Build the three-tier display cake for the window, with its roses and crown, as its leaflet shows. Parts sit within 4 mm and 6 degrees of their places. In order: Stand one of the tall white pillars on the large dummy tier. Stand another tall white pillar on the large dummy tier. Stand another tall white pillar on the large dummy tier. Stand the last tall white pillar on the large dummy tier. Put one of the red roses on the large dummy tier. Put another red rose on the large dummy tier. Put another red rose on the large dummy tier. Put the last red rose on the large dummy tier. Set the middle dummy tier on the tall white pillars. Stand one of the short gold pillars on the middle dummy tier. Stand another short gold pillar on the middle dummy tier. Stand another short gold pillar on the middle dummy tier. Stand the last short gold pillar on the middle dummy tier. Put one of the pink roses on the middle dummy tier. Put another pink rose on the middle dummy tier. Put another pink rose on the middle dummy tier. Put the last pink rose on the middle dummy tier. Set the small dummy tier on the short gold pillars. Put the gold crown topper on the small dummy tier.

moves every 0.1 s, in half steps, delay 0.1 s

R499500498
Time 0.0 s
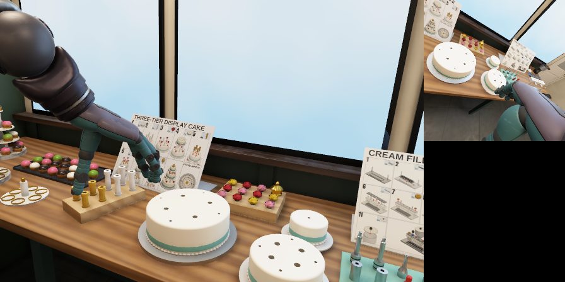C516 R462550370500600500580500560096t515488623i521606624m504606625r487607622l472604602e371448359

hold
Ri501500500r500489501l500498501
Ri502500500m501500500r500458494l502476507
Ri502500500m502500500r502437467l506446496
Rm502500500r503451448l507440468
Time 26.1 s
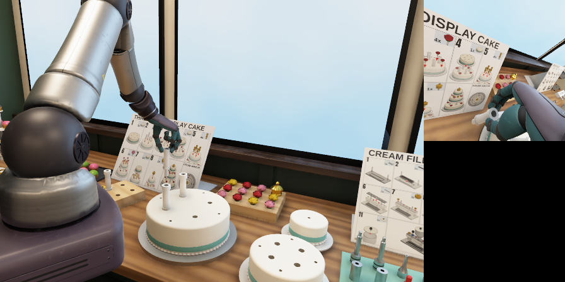C516 R466582512500600500592500538017t515531624i523562625m506565625r490542556l478542551e444477429

R607480409500508500500e540454447
R601484401500506500500e535454443
R594486394502506499500e527456441
R587490388500506500500
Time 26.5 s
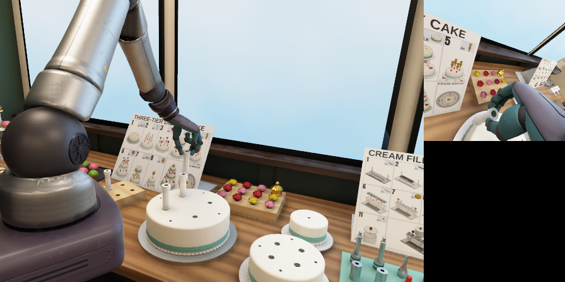C516 R484579497500600500594500534017t515531624i523562625m506565625r490543556l478542551e451469420

R581494386500506500500
R574502381499506498500
R563510391499506498500
R545520411
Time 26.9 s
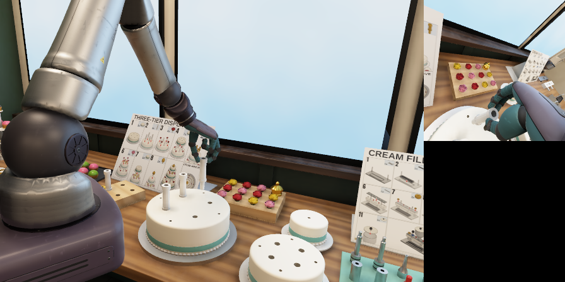C516 R499579475500600500595500530017t515531624i523562625m506565625r490543556l478542551e454461408

R527522441500504500500t499509498i500495499
R514514468t499507498i500496499
R505506487
hold
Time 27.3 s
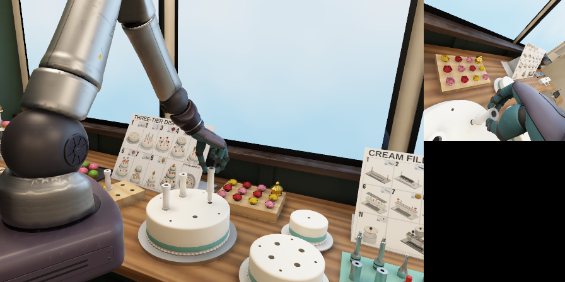C516 R503582468500600500596500529017t514531624i524561625m506565625r490543556l478542551e454460407

hold
hold
R500506500
R500514500
R500524500
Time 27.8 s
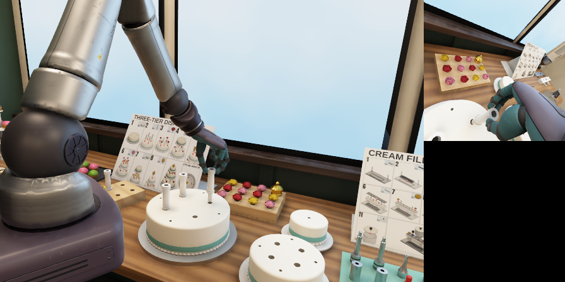C516 R503582468500600500596500529017t514531624i524561625m506565625r490543556l478542551e454461408

R500532497
R500540497t501508498
R500542497
R500530497
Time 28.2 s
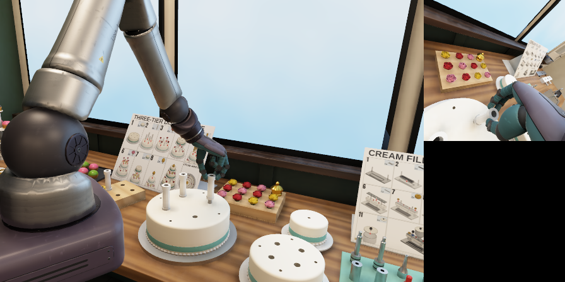C516 R503589468500600500596500529017t514531624i524561625m506565625r490543556l478542551e454464414

hold
hold
R498500497
hold
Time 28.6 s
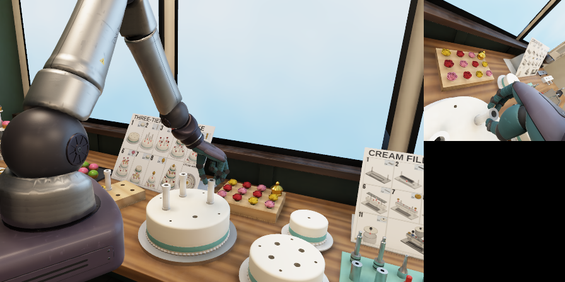C516 R503591468500600500596500529017t515531624i524561625m506565625r490543556l478542551e453466415

hold
Rt501504499i500498499m500498499
Rt499500500i500500501m500500501
Rt500498500i500502500m500502500
Rt500496500i500504500m500504500
Rt500494500i500508499m500505499r500499502l500499501
Rm500503500r500498506l501498505
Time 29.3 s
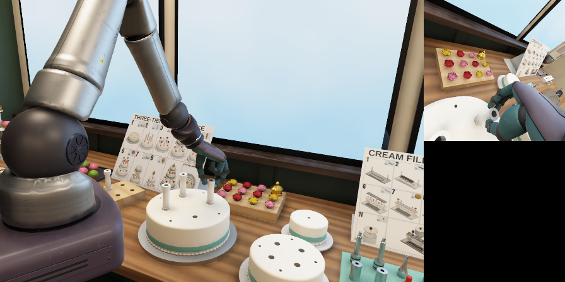C516 R503591468500600500596500529021t514529624i524563625m506567626r490543556l478542551e453466415

R500498497r500499504l500499504
Rr500497504l501498504
R500490497i499500501r500498504l500499504
R500478497l501499504
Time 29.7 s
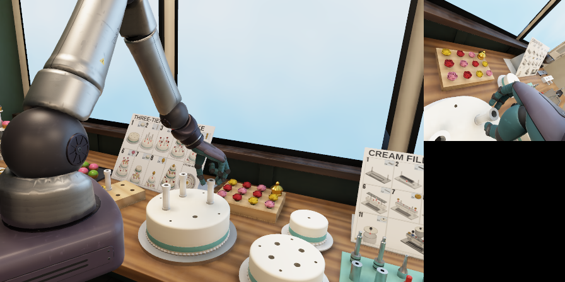C516 R503591468500600500596500529031t514524624i524570625m507570625r490541561l478540555e453466415

R485462503t501497501i500502501m500502500
R462448515i500502500r500501502
R432450532l500500501
R403462547
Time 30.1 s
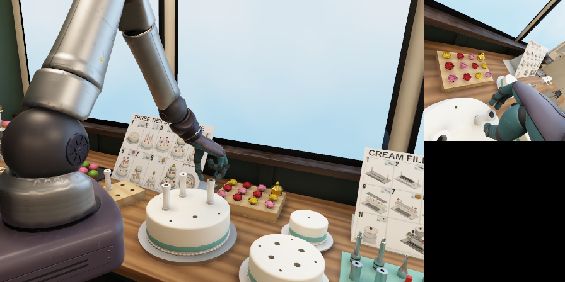C516 R501586469500600500596500528035t515522625i524572626m507571626r490539565l479539559e453463412

R386480554e471502508
R377494558e469510522
R377504558
R377510558
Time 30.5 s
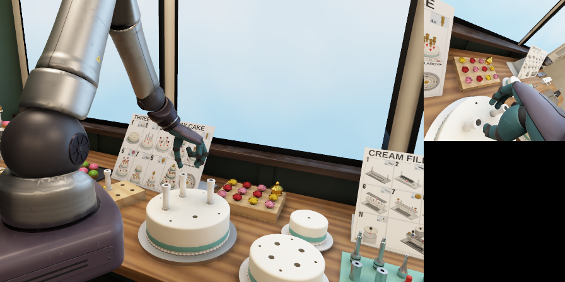C516 R480582480501600500596499529036t515521625i524572626m507572626r490540565l479539560e446463413

R377514558
R376516557
R377520558
R376522557501498502500
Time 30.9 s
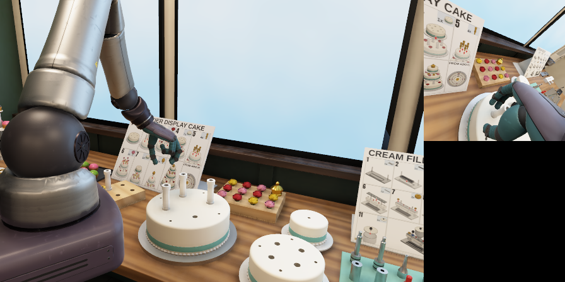C516 R459584490501600500596500528036t515521625i524572626m507572626r490540566l479539560e438469421

R377524558
R379526557e454558550
R379528557
R380532556
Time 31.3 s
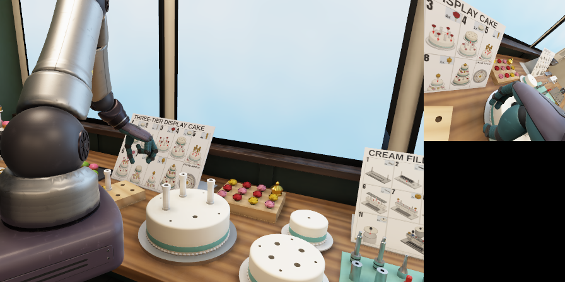C516 R441588500500600500596500529036t515521625i524572626m507572626r490540566l479539560e432475427

R380534556
R382538555
R394538548
R418538536
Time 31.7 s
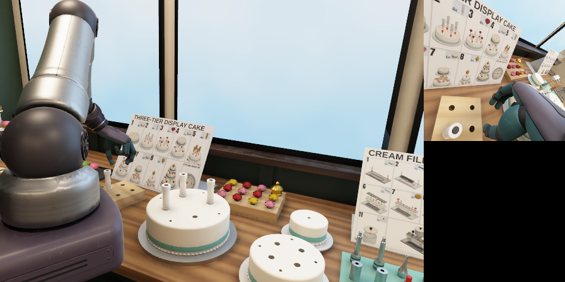C516 R420594510500600500596500529036t515521625i524572626m507572626r490540566l479539560e423488435

R447528523
R474516511
hold
hold
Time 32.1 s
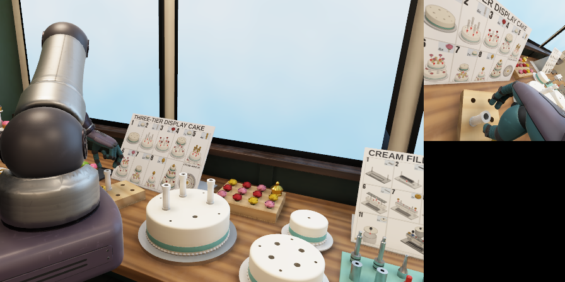C516 R409600516500600500596500529036t515521625i524572626m507572626r490540566l479539560e416498439

hold
R500512497
R500524497
R500532497
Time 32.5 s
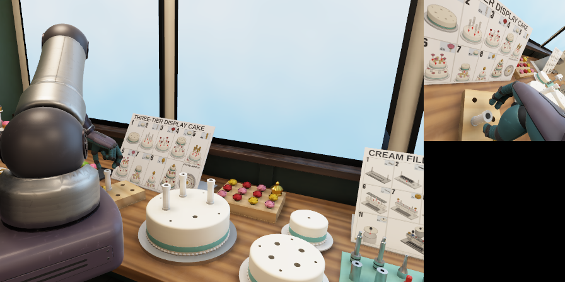C516 R409601516500600500596500529036t515521625i524572626m507572626r490540566l479539560e416498439

R500528497t500507500i500494500m500494500
R500518497
R500510497t500507500i500494500m500494500
Rt500506500i500494500m500494500
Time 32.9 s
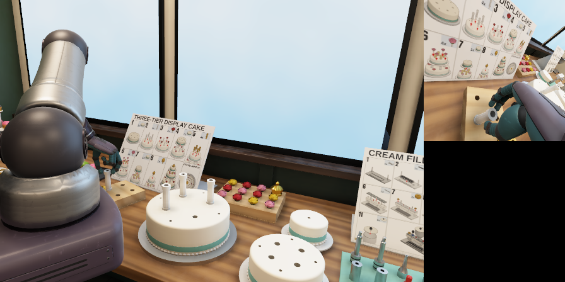C516 R409605516500600500596500529025t515527625i524567626m507567626r490540566l479539560e415501440

Rt500505498i500497499m500497499
Rt500510497i499495498m500495498r500501498l500501498
Rt501515495i499493498m499494497r500500497l501500497
Rr500500497l501501497
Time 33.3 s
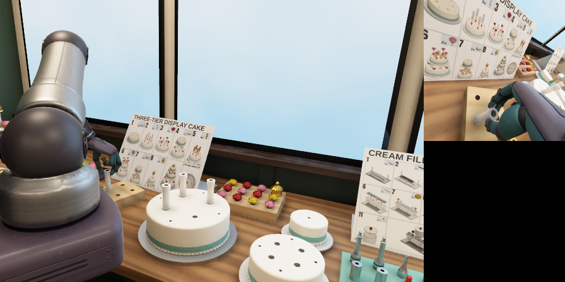C516 R409606516500600500596500529018t515531624i523564625m507564625r490541564l478539558e415502441

Rr500500497l501501497
R500480497i499493498m500494498r500500497
R500446497t501508498i499495498m500496498r500500497l500500498e510474493
R510414490r500500497l500500498e522446482
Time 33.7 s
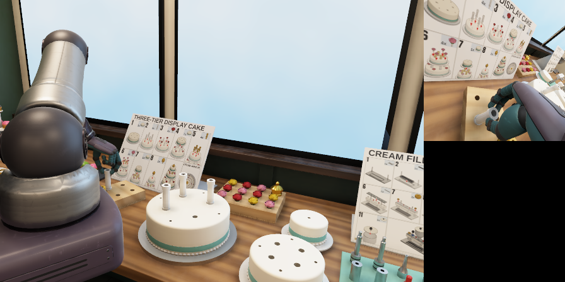C516 R409604516500600500596500529016t515532624i524563625m506563625r490540561l479540555e415501440

R527400476i499496499l500500498
R547400459r500501498l500501498
R565406444
R579416431
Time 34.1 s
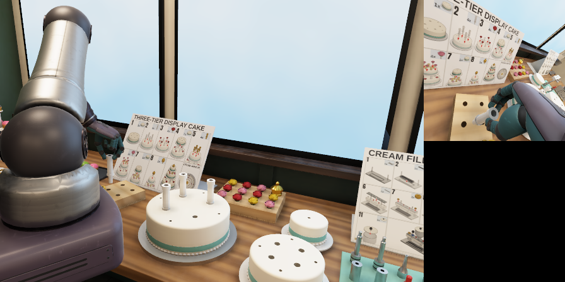C516 R414588512500600500596500529017t516531624i524563625m506563625r490541558l479541552e420489435

R587424426t500510498i499494499m500495499r499501499l500501499
R591432421t500511497i499494498
R592436419t500513496i499493498m500494498r500501499
R594442418r500501499
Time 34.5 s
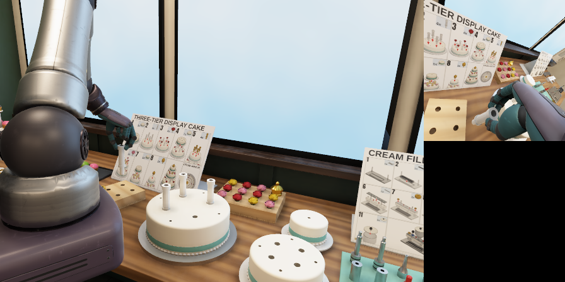C516 R429576500500600501596500529017t515531624i524563625m506563625r490542557l478542551e428472424

R596446417e549436421
R598450418
R600454416
R599460415
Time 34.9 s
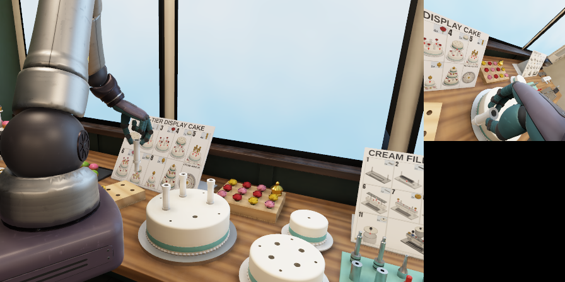C516 R447566484500600501596500529016t515532624i524563625m506563625r490542556l478542551e438458406

R600466414t500510497i499494498
R602472412t500511497r500501500
R604478411500502500500t500512497i499493498
R604488411
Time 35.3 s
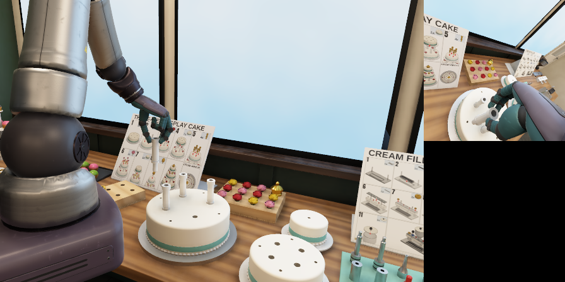C516 R463561471500600500596500529016t515531624i524563625m506563625r490543556l478542551e441453394

R603500410t501513496
R599516412
R596536417499500498500
R585560427
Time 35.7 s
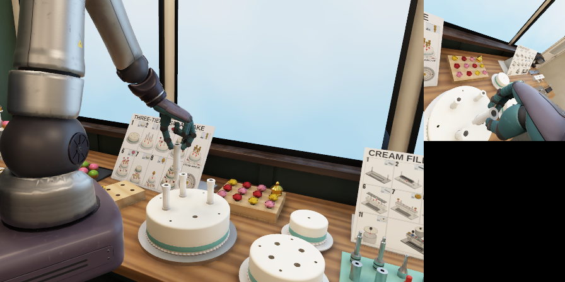C516 R480562456500600501596500529016t515532624i524563625m506563625r490543556l478542551e443449383

R569586441
R547594456
R526588474
R510562486
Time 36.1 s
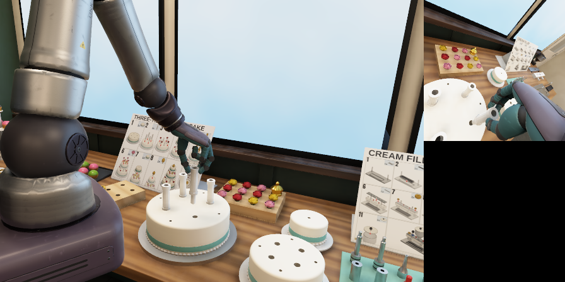C516 R492576447500600500596500529016t515532624i524563625m506563625r490543556l478542551e446451388

R503534493
Rt500508498i499496499m501496499
hold
hold
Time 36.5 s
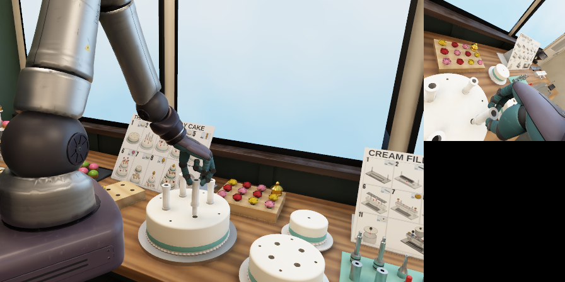C516 R492582446500600500596500529017t515531624i524563625m506564625r490543556l478542551e447454396

Rt501508498m500495498
hold
hold
hold
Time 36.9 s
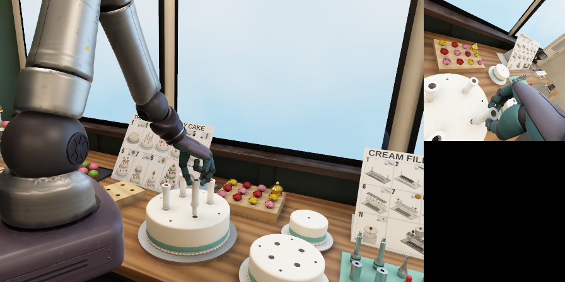C516 R492582446500600500596500529017t515531624i524563625m507563625r490543556l478542551e447454396

R502498499
hold
hold
hold
R499506496
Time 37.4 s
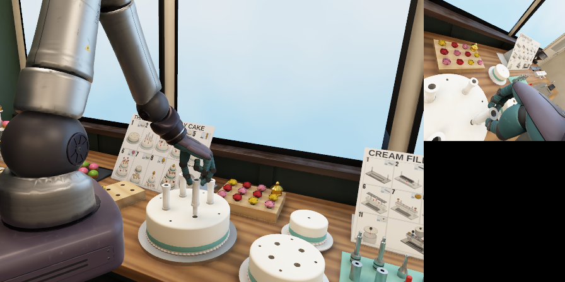C516 R492582446500600500596500529017t515531624i524563625m507563625r490543556l478542551e447454396

R499514496
R499526496
R500534497
R500540497
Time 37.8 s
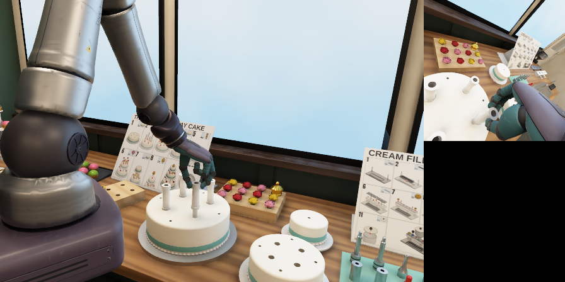C516 R492585446500600500596500529017t515531624i524563625m507563625r490543556l478542551e448455399

R500540497
R500528497
hold
hold
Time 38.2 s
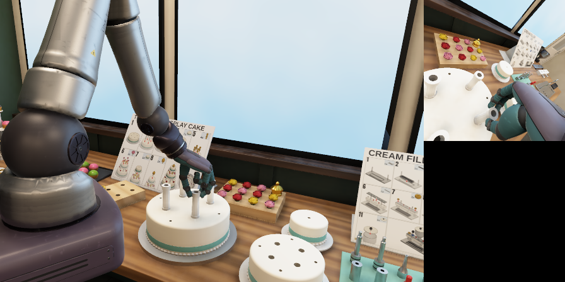C516 R493591446500600500596500529017t515531624i524563625m507563625r490543556l478542551e449458406

Rt501509497i498495498
Rt501510497i498494498
Rt501509498i499495499
Rt500504499i500498499m500498499
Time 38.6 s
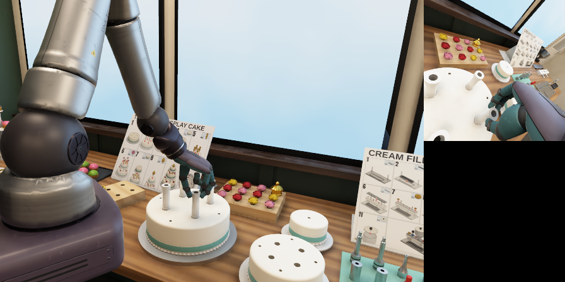C516 R493591446500600500596500529017t515531624i523563625m506563625r490543556l478542551e449459406

Rt500500501i501500500m500500501
Rt500498500i500502500m500502500
Rt500496500i500504500m500504500
Rt500494499i499506500m500506499r500499502l500499501
Ri500505500m500505500r500500504l501498505
Rr500499504l500499503
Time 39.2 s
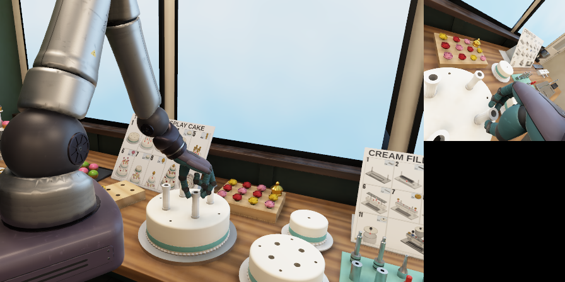C516 R493592446500600500596500529026t515526624i524567625m506567625r490543557l478542551e449459406

Rt500499500r500497504l501498503
R499492498r500497504l501498503
R499478498r500499505
R504462509t500496500i500504500m500504500
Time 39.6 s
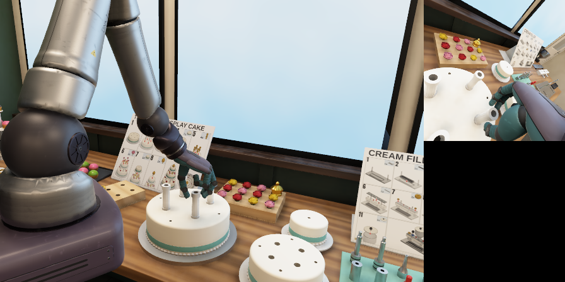C516 R493591446500600500596500529032t515523624i524570625m506570625r490540562l479539556e449459406

R513448532501496502500r500500502l500500501
R524450561501494502500r500500501
R533466592500490500500l500501501
R539488610500488500500
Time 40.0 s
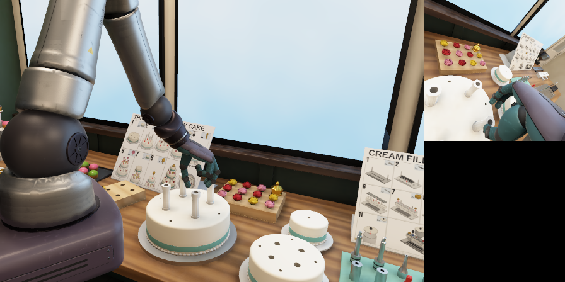C516 R494584451500600500595500530039t515520624i524574625m506574625r490540566l479538558e449456401

R542506617500488500500l500501501
R542518617500488500500l500500501
R542524617502488499500
R542530615502488499500
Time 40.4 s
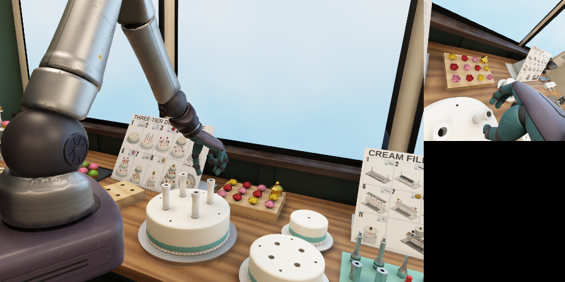C516 R501584471500600499593501537039t515519624i524574625m506574625r490540566l479539559e455462409

R540534614503488500500e555568564
R541540613503488500500e559576561
R540544611503488500500
R541550609502488499500
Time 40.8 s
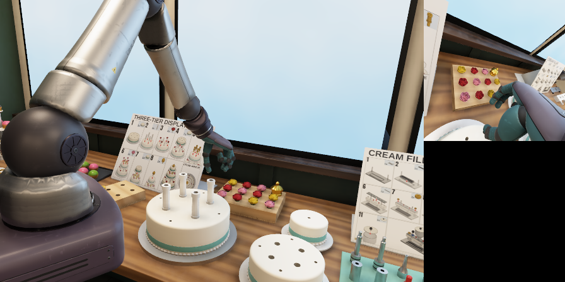C516 R510591494499600500590501544039t515519624i524574625m506574625r490540566l479539560e467476423

R539556607502490499500
R536564602502490499500
R534572596502490499500
R527572576502492499500
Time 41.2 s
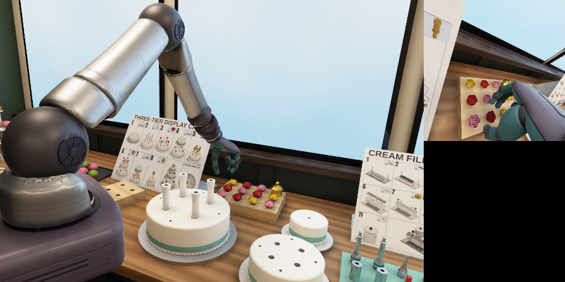C516 R516599510499600500587501549039t515519624i524574625m506574625r490540566l479539560e473489430

R519566550502494499500
R511550526
hold
R501510502
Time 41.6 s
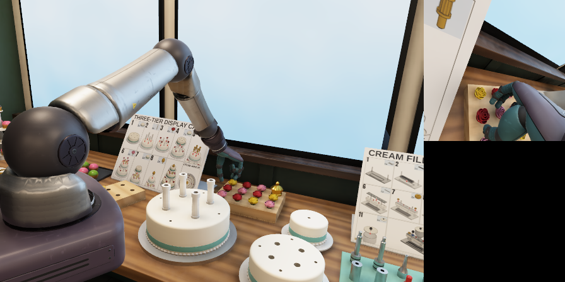C516 R520611521499600500585501552039t515519624i524574625m506574625r490540566l479539560e477505437

hold
hold
R499498498
R499500498
R499514498
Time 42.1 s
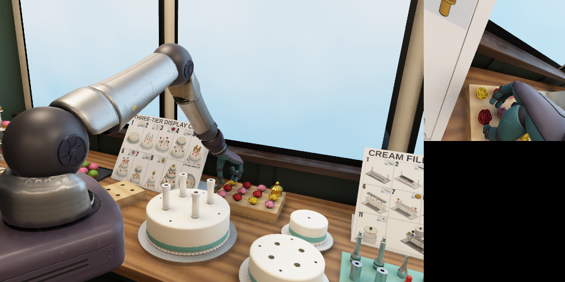C516 R520613522500600500585500552039t515519624i524574625m506574625r490540566l479539560e477507437

R499528498
R499536498
R499534498t500505500i500495500m500495500
R498524497t500510500i500490500
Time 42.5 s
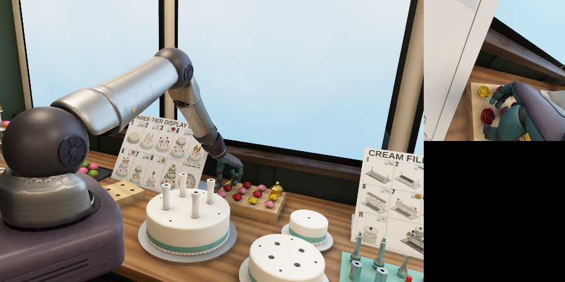C516 R520617522500600500585500552039t515520624i524574625m506574625r490540566l479539560e476511439

Rt500506500i500496500m500495500
Rt500503500i500495500m500495500
Rt500501500i499499500m500499500
R500500497t501505499i499497499m500498499r500500499l500500499
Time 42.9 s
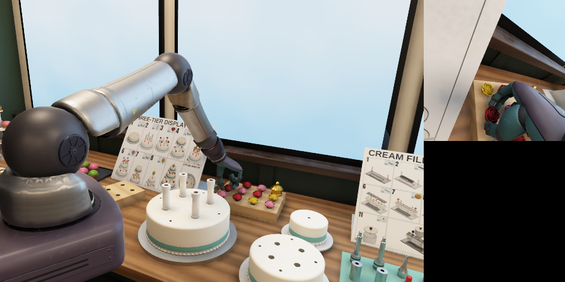C516 R520620522500600500585500552028t515525624i524568625m506569625r490540566l479539560e476512439

Rt501510498i499496499m500497499r500500497l501500497
Rt501511497m500496498
Rt501511498i500494499m500495499r500500497l501501497
R500484497r500500497l501500497
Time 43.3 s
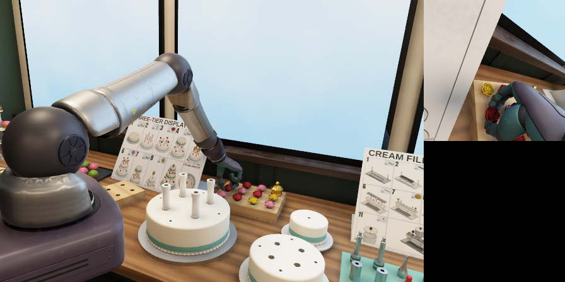C516 R520620522500600500585500552025t515527624i523566625m507568625r490540563l479539557e476512439

R500458497r500500497l500500498e511476487
R492432486r500500497l500500498
R478414462500502500500
R462414436500504500500t500511497i499493498m499494498r500501497l500501498
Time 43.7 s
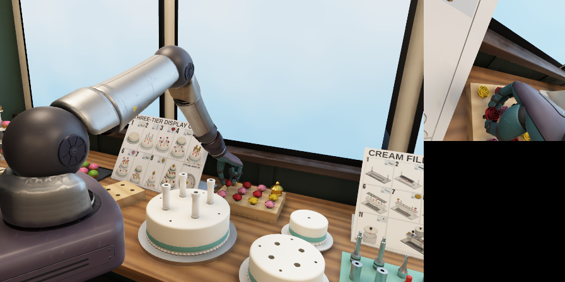C516 R519613521500600500585500552023t515528624i524565625m507567625r491540560l479539554e477508438

R450424416500506500500
R442440401500506500500
R439452394498506501500i499494499r499501499l500501499
R435464389498508501500e440416457
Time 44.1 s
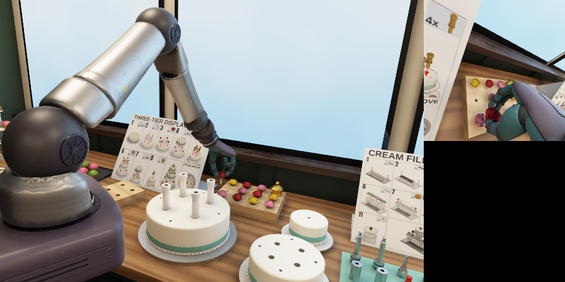C516 R511601507500600501587499550022t514529624i524564625m506567625r491541557l479540552e469489431

R435474389498508501500
R442488399t502510498r500501499l500501499
R455502419500506500500
R472510447
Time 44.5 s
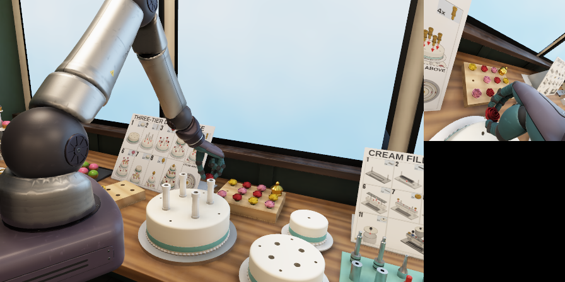C516 R500597490500600500589500546021t515529624i524564625m506566625r490542556l478542551e458475425

R485508472
hold
R498500494498500501500
hold
